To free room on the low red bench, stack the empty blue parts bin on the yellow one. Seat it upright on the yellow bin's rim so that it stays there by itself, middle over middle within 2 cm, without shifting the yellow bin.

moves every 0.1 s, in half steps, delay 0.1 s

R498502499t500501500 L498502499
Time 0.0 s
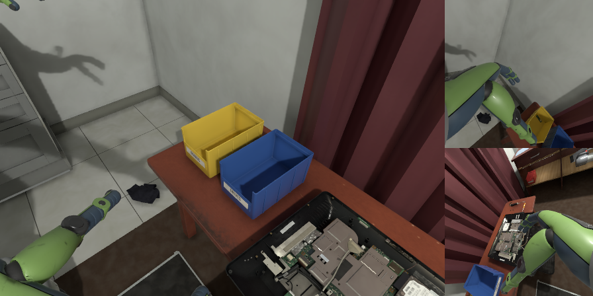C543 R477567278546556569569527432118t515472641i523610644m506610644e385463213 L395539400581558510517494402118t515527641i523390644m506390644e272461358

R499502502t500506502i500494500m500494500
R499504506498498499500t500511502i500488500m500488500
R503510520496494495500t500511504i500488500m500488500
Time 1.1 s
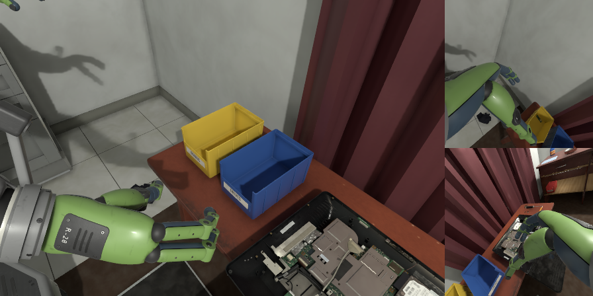C543 R483576300541563566584504445067t515495645i523577644m506578644e402469231 L395539400581558510517494402118t515527641i523390644m506390644e272461358

R529564617471466475500t500509501i500495500m500495500
R529566617469466474500t500512502i500496500m500497500
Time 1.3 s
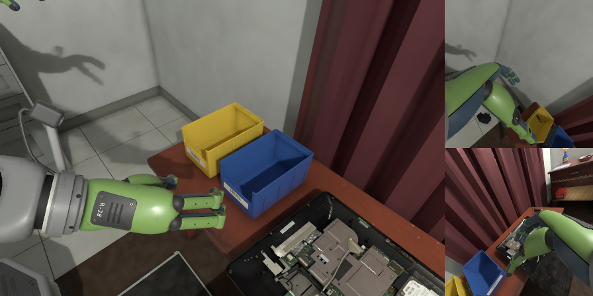C543 R486581309539565565588493453057t515498645i523571644m506570644e408472239 L395539400581558510517494402118t515527641i523390644m506390644e272461358

R530568615469466474500t500512501i500497500
R529572612470466472500t500503500i500497499m500497499
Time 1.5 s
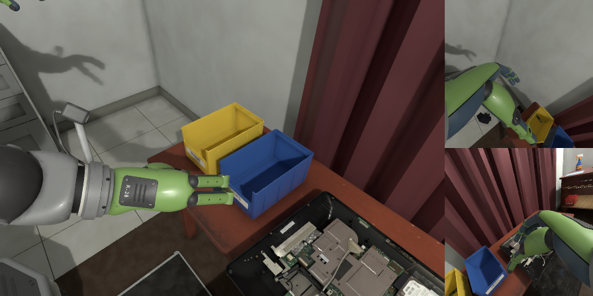C543 R488586318538568563591484462049t515505646i523569644m506568644e414477247 L395539400581558510517494402118t515527641i523390644m506390644e272461358

R530574611472466473500t500511502i499491498m500495499
R529580608472466473500t499503500i500500501m500499500
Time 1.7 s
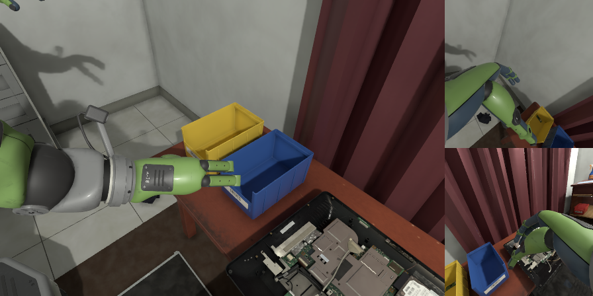C543 R490591326537570561593475473041t515511646i523567644m506567644e418482255 L395539400581558510517494402118t515527641i523390644m506390644e272461358

R529582603471466475500t500508501i500497500m500499500
R530588599471466475500t500499499i501505501m500503501
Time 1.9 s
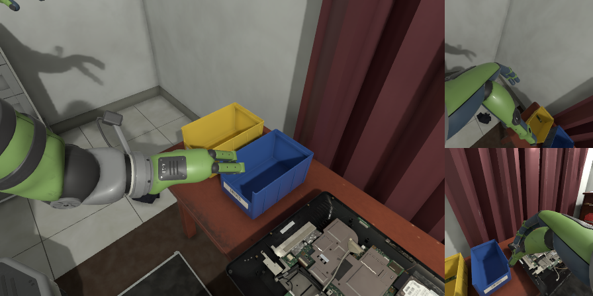C543 R492596333537572559593468481034t515514647i523562643m506565643e421488263 L395539400581558510517494402118t515527641i523390644m506390644e272461358

R527592595471466475500i500503500
R526598590472466473500
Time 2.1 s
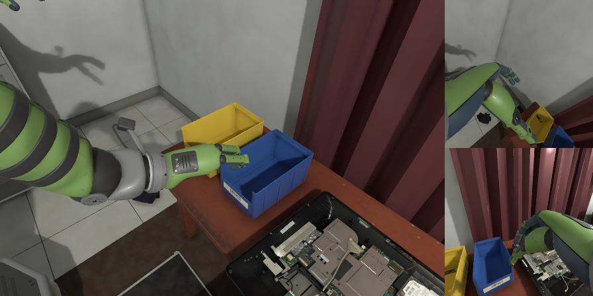C543 R495604343536575556591460495032t515517647i523564643m506565643e424495270 L395539400581558510517494402118t515527641i523390644m506390644e272461358

R527604584470466472500
R526610572470468472500
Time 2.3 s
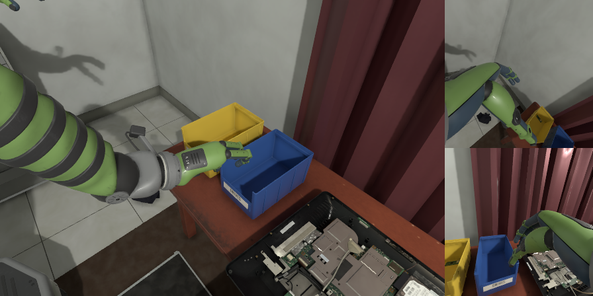C543 R497611350536577553588454507037t515515646i523567644m506567644e426502277 L395539400581558510517494402118t515527641i523390644m506390644e272461358

R525614562472468473500
R521608548474470476500
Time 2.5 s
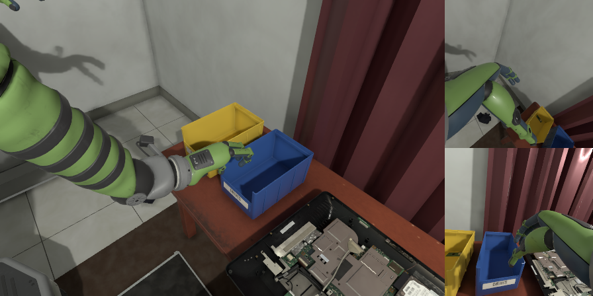C543 R500620356537578550584448519037t515515646i523567644m506567644e428511283 L395539400581558510517494402118t515527641i523390644m506390644e272461358

R516596532477474480500
R512572520484480484500
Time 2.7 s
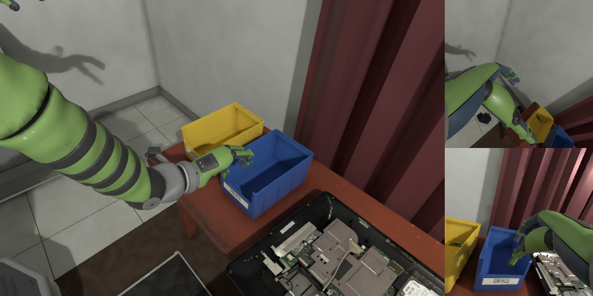C543 R502629360539579547578445530037t515515646i523567644m506567644e430519288 L395539400581558510517494402118t515527641i523390644m506390644e272461358

R506548510490488490500
R504526505
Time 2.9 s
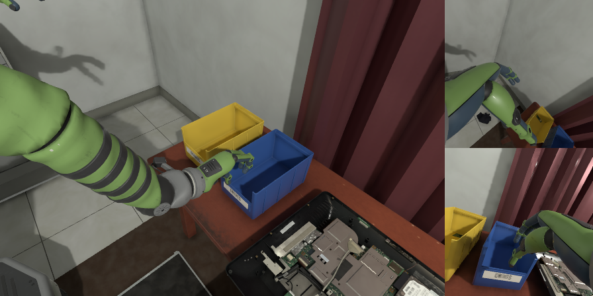C543 R503635362539580545573443538037t515515646i523567644m506567644e431525290 L395539400581558510517494402118t515527641i523390644m506390644e272461358

hold
R500506500
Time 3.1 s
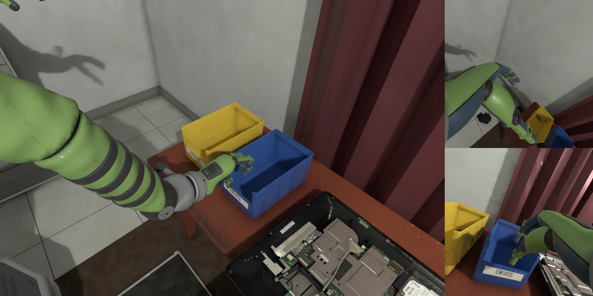C543 R503638363540580544571442540037t515515646i523567644m506567644e431528291 L395539400581558510517494402118t515527641i523390644m506390644e272461358

hold
hold
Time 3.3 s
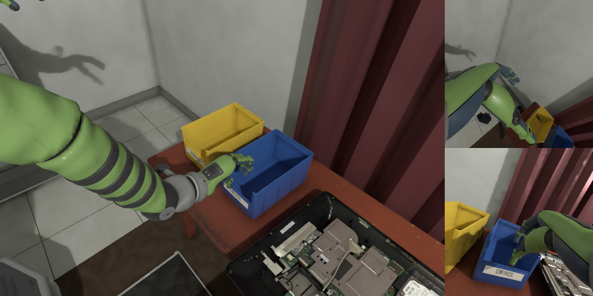C543 R504638363540580544571442541037t515515646i523567644m506567644e431529291 L395539400581558510517494402118t515527641i523390644m506390644e272461358

hold
R500502500t500501500i500499500m500499500
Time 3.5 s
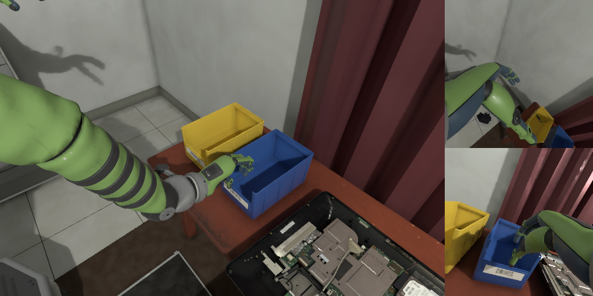C543 R504639363540580544571442541037t515515646i523567644m506567644e431529291 L395539400581558510517494402118t515527641i523390644m506390644e272461358

R502514501t500502500
R505532503t500506501i500496499m500498499
R510558506500498500500t500505500i500495500m500495500
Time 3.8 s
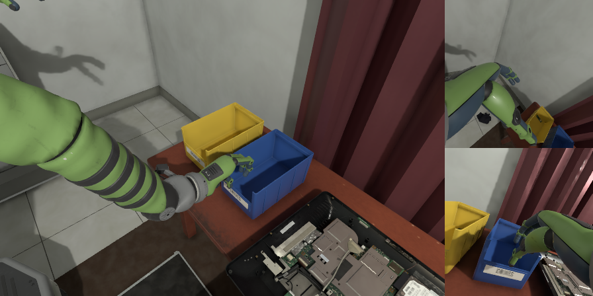C543 R504639363540580544571442541036t515516647i523566644m506566644e431529292 L395539400581558510517494402118t515527641i523390644m506390644e272461358

R511582509t500505500m500495500
R511598509i500496500m500495500
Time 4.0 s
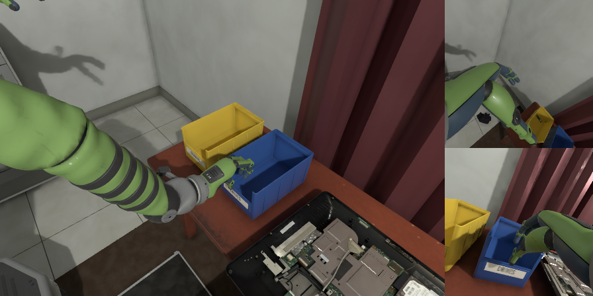C543 R504641363540580544571442541032t515519647i523565643m506566643e432532292 L395539400581558510517494402118t515527641i523390644m506390644e272461358

R508602507t499500500i500499500m500499500
R505590503t500506500i500497499m500499499
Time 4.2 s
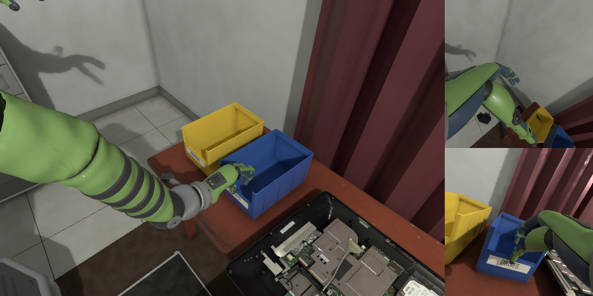C543 R505649364540581544571443541025t515521647i523561644m506561644e433539293 L395539400581558510517494402118t515527641i523390644m506390644e272461358

R502572501
R500546500i500497499m500498499
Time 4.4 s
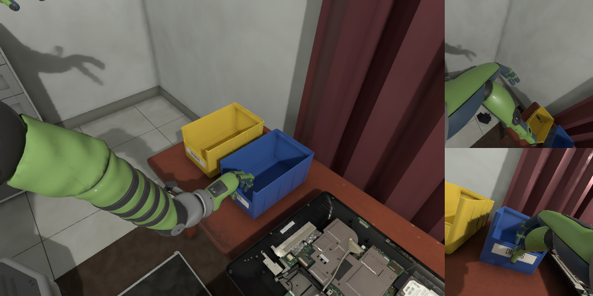C543 R506657364539581544571443541024t515521647i523560643m506561643e433547294 L395539400581558510517494402118t515527641i523390644m506390644e272461358

Rt500505500i500497500m500498500
Rt500504500i500497500m500497500
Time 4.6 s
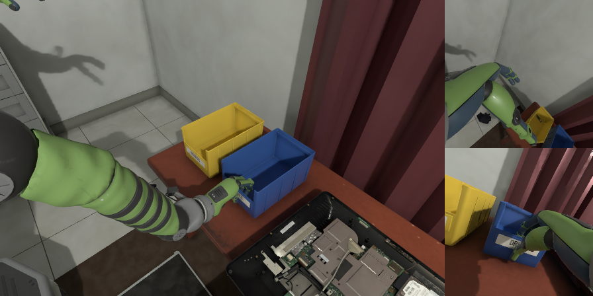C543 R506662365540580544571443541018t515526647i523558643m506560643e434551294 L395539400581558510517494402118t515527641i523390644m506390644e272461358

Rt500504500
Rt500504500i500497500m500497500
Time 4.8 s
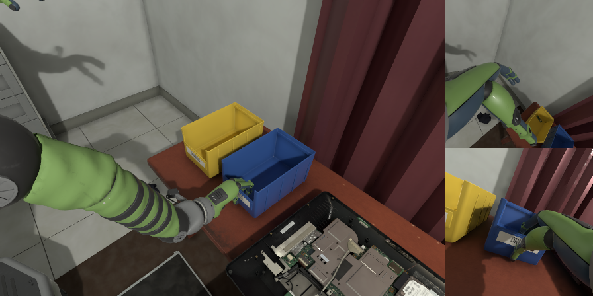C543 R506663365540580544571442541015t515528647i523556643m506558643e434553294 L395539400581558510517494402118t515527641i523390644m506390644e272461358

Rt500504500
Ri500498500m500498500
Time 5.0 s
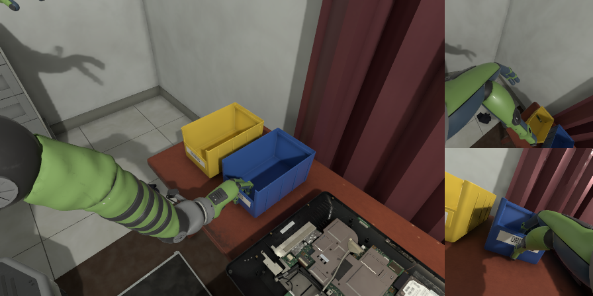C543 R506663365540580544571442541012t515529647i523555643m506557643e434553294 L395539400581558510517494402118t515527641i523390644m506390644e272461358

Rt500504500i500498500m500498500
Ri500498500m500498500
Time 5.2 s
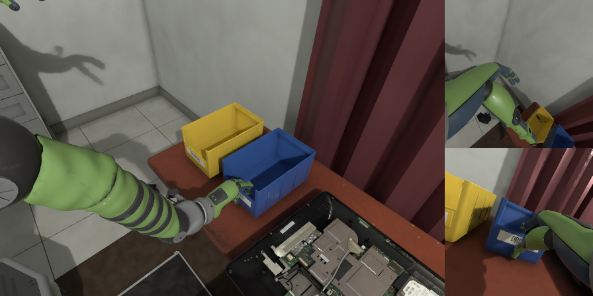C543 R506663365540580544571442541010t515530647i523554643m506556643e434553294 L395539400581558510517494402118t515527641i523390644m506390644e272461358

Rm500498500
Rt500505500i499497499m500498500
Rt501506500i499497499m500498500
Rt501507499i499496498m500497499
Rt501508499
Rt501509499i499495498m500497499
Rt501511500i499494499m500496499
R500498500t501512499i499493498
R500484500t501513499i499492497m500495498e493482508
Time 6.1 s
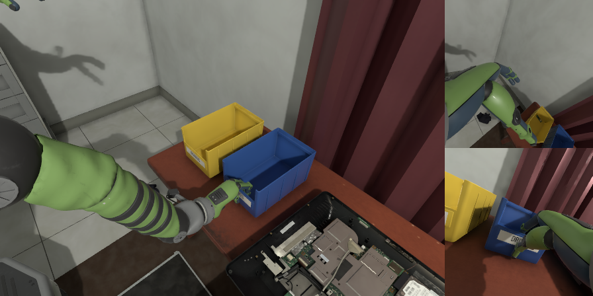C543 R506663365540580544571443541004t515533646i522551643m506553643e434553294 L395539400581558510517494402118t515527641i523390644m506390644e272461358

R500466500501500498500t501514499m500495498e494468506
R498434499502500497500t501516499i499491497m500494498
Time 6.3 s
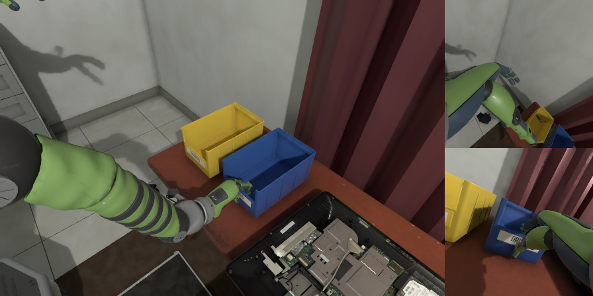C543 R506663365539581544571443541004t515533646i522551643m506552643e434552294 L395539400581558510517494402118t515527641i523390644m506390644e272461358

R498404499503500495500
R497376501
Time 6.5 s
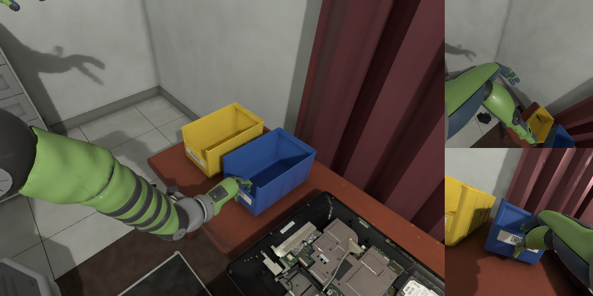C543 R506659365540581544571443541004t515532646i523551643m506551643e433549295 L395539400581558510517494402118t515527641i523390644m506390644e272461358

R495360502506500494500
R493360505506500494500
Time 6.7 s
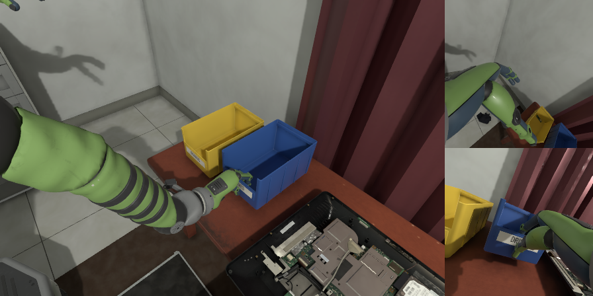C543 R506650365540580545570442541004t514532646i523550643m506551644e432541294 L395539400581558510517494402118t515527641i523390644m506390644e271461358

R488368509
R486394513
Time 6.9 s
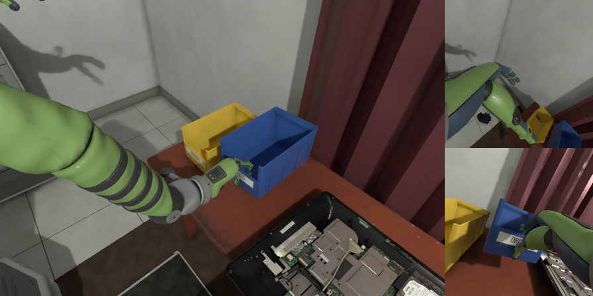C543 R506642365541579545570441541004t514532646i523550643m506551644e431532292 L395539400581558510517494402118t515527641i523390644m506390644e272461358

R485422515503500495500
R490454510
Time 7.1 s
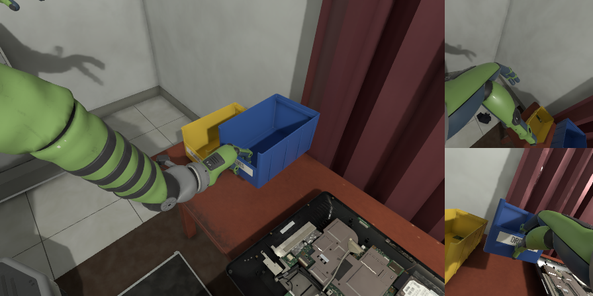C543 R505630366542578546569440540004t514532646i523549643m506551644e429524291 L395539400581558510517494402118t515527641i523390644m506390644e272461358

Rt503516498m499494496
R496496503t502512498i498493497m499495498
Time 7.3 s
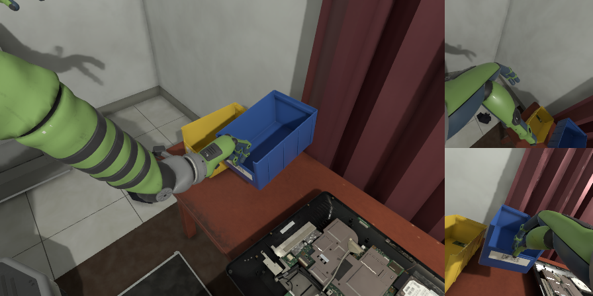C543 R504625367543578546568439540000t514539646i523547642m506549643e428521291 L395539400581558510517494402118t515527641i523390644m506390644e272461358

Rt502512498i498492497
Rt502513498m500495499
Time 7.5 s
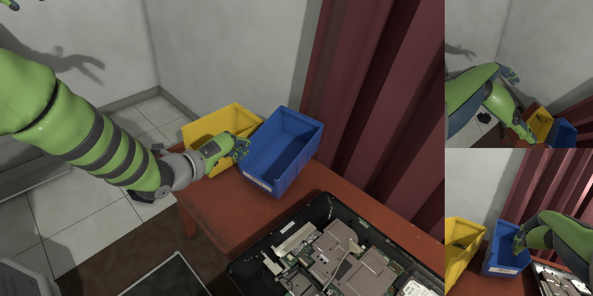C543 R504624367543577546568438540000t514539646i523547643m506548642e428520291 L395539400581558510517494402118t515527641i523390644m506390644e272461358

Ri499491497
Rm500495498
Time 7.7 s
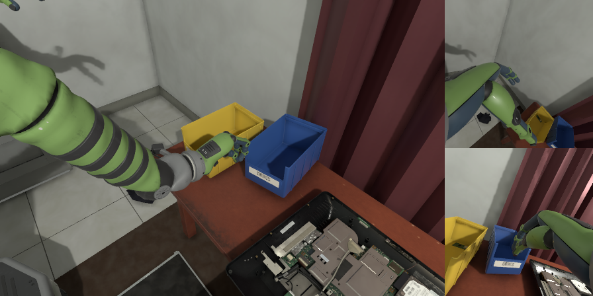C543 R503624368543577546568438540000t514539646i522547643m506548643e428520291 L395539400581558510517494402118t515527641i523390644m506390644e272461358

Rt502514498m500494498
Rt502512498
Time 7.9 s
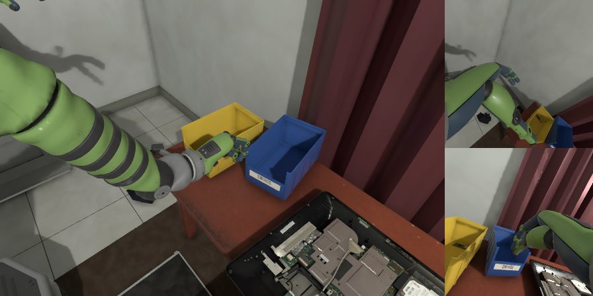C543 R503624368543577546568438540000t514539645i523546643m506547643e428520291 L395539400581558510517494402118t515527641i523390644m506390644e272461358

Rt501504500i499497499m500497500
Rt501501500i500499500m500499500
R506502501500498500500t500498500i500503500m500502500
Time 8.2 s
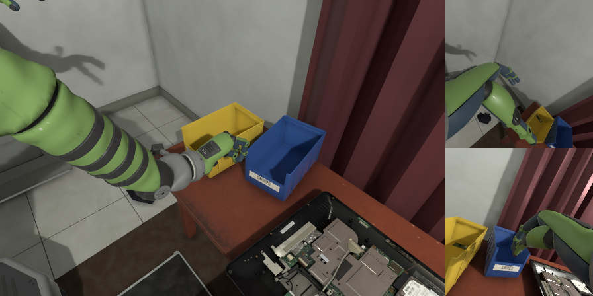C543 R503624368543577547568438540000t514538645i523545643m506547643e428520291 L395539400581558510517494402118t515527641i523390644m506390644e272461358

R518506505500496500500t500489501i502511501m500510501
R535514511500492500500t500480501i501516501m500513500
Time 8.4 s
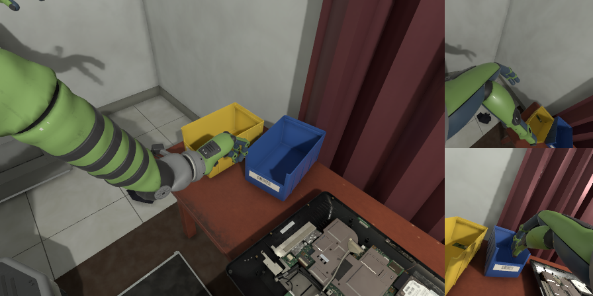C543 R504625368543577547568438540000t514536645i524547643m506548643e428520291 L395539400581558510517494402118t515527641i523390644m506390644e272461358

R553522516499488502500t500480501i500518501m500518501
R568534522499482502500t501487500i498511500m500512500
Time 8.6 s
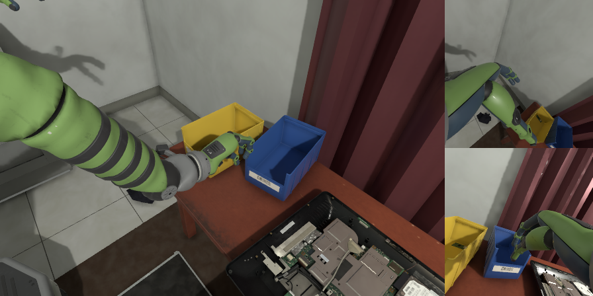C543 R507626369542577547567438541020t514523647i525559644m506557644e429522291 L395539400581558510517494402118t515527641i523390644m506390644e272461358

R579544523499480502500
R579550523499478502500
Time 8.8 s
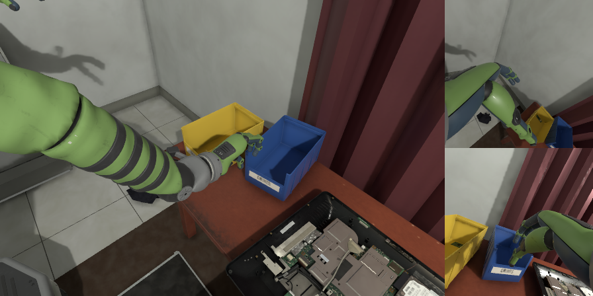C543 R512628371539578549565439545036t515516647i524566644m506566644e431526290 L395539400581558510517494402118t515527641i523390644m506390644e272461358

R573552520500480500500i500501500
R562546516500482500500
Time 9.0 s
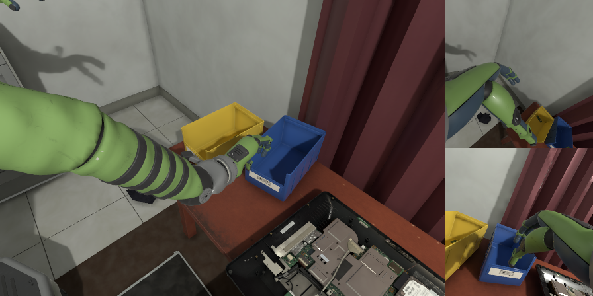C543 R518632373536578551563439549037t515515646i523566644m506567644e435534288 L395539400581558510517494402118t515527641i523390644m506390644e272461358

R548538513500486500500
R530526508
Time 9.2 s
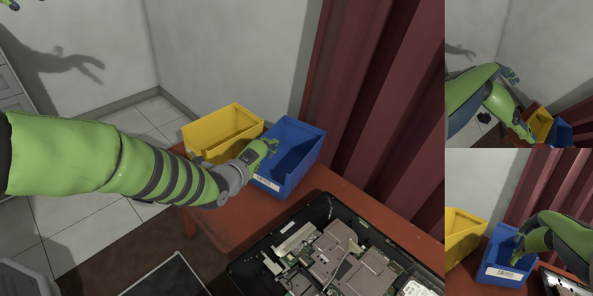C543 R521635374534578552561440551037t515515646i523567644m506567644e438542286 L395539400581558510517494402118t515527641i523390644m506390644e272461358

hold
hold
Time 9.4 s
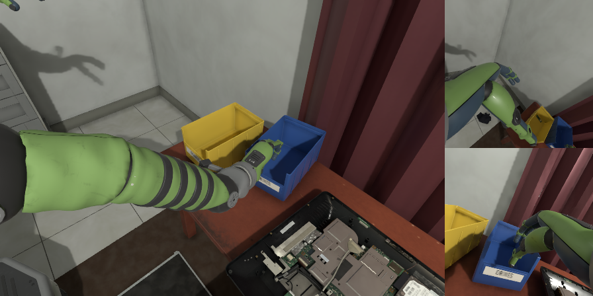C543 R525638375532579553559440553037t515515646i523567644m506567644e439547285 L395539400581558510517494402118t515527641i523390644m506390644e272461358

hold
hold
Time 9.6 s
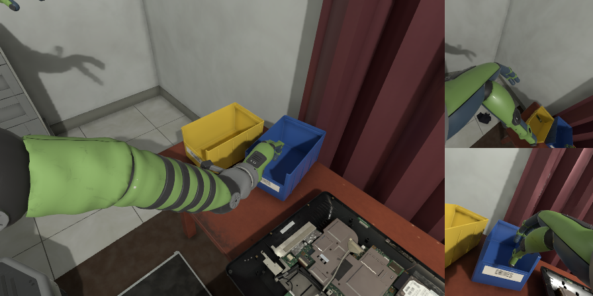C543 R525638375532578553559440553037t515515646i523567644m506567644e439549285 L395539400581558510517494402118t515527641i523390644m506390644e272461358

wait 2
R502514501t500501500i500499499m500499499
R503532504t500505500i500496499m500498499
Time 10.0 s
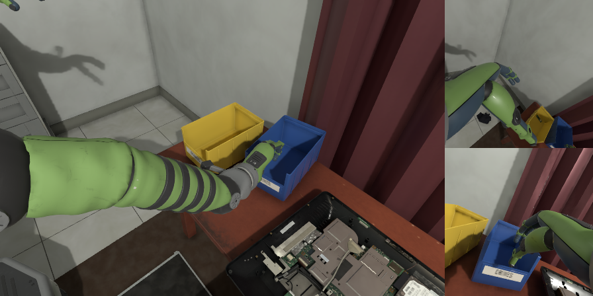C543 R525638375532578553559440553037t515515646i523567644m506567644e439549285 L395539400581558510517494402118t515527641i523390644m506390644e272461358

R505560507t500502500i500497500m500497500
R507580508t500505500i500496500m500496500
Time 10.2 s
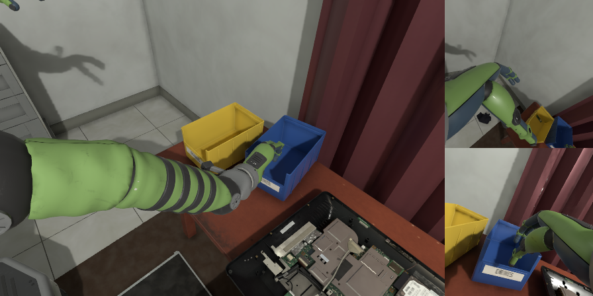C543 R525639375532578553559440553036t515515646i523566644m506566643e439551285 L395539400581558510517494402118t515527641i523390644m506390644e272461358

R505598507t500505500i500496500m500496500
R504602505i500495500m500495500
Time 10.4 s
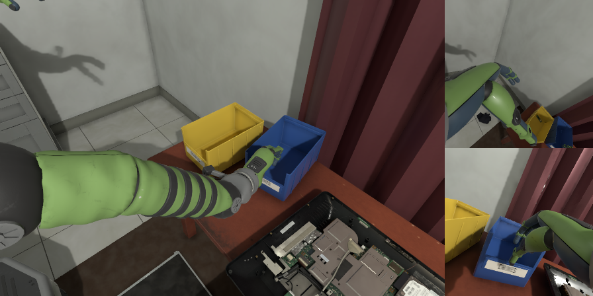C543 R526643376532578553559440553031t515518647i523564644m506564644e439557285 L395539400581558510517494402118t515527641i523390644m506390644e272461358

R501590503t500504500i500496500m500496500
R502570501503500499500t500504501i500499500m500499500
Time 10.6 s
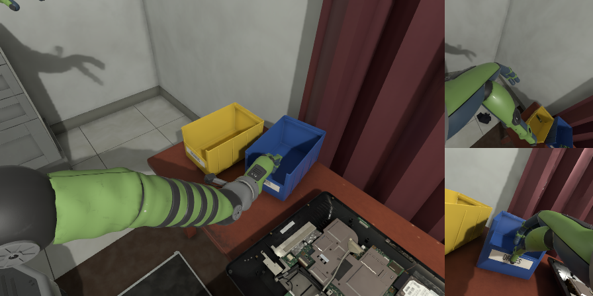C543 R526653377532579553559440554024t515522647i523561643m506561643e438566286 L395539400581558510517494402118t515527641i523390644m506390644e272461358

R500544500t500506500i499499499
Rt500507500i499497499m500499499
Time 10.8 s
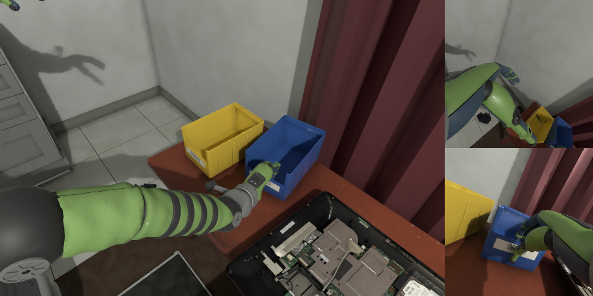C543 R527658377532579553559440554021t515523647i523559644m506559643e437574286 L395539400581558510517494402118t515527641i523390644m506390644e272461358

hold
Rt500504500m500498500
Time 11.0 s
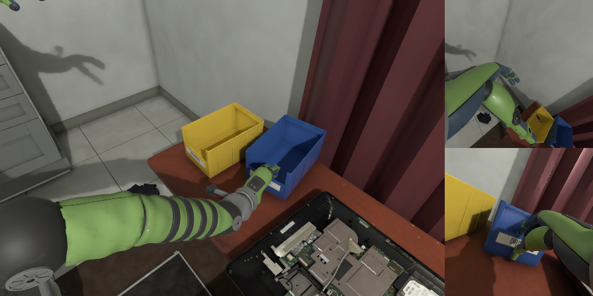C543 R527662377532578554559439553017t515527647i522558643m506559643e436578286 L395539400581558510517494402118t515527641i523390644m506390644e272461358

Rt500503500i500498500m500498500
Rt500503500
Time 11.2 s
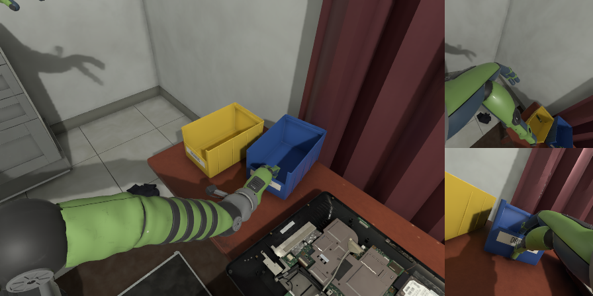C543 R527662377532578554559439553013t515529647i522556642m506558643e436579285 L395539400581558510517494402118t515527641i523390644m506390644e272461358

Rt500503500i500498500m500498500
Rt500504500
Rm500498500
